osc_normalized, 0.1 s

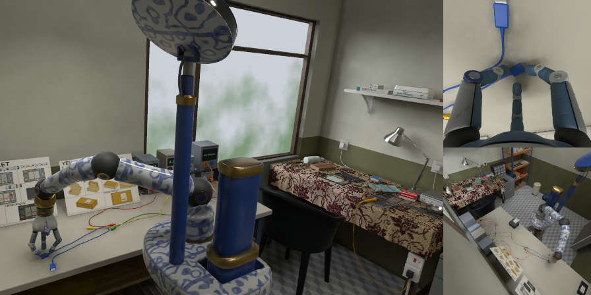R 419 461 35, -4 7 -100, 59 81 3, 34, tips 0 -25 147, 21 12 146, -22 13 147. Base. Camera -876 666 818, 75 -61 -26, -61 -79 9

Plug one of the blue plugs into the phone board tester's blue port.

[0.003, 0.003, -0.027, 0.006, -0.005, 0.003, 0.53, 0.000, 0.000, 0.000, 0.000, 0.000, 0.000, 0.000, 0.000, 0.000, 0.000, 0.000, 0.000]
